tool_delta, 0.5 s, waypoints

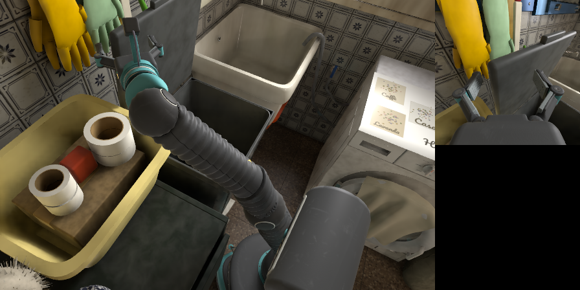R -170 341 530, -39 6 92, 92 -1 39, 96. Camera 1066, 6 79 62, 100 -8 0

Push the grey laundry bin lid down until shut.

R505535486508483528500
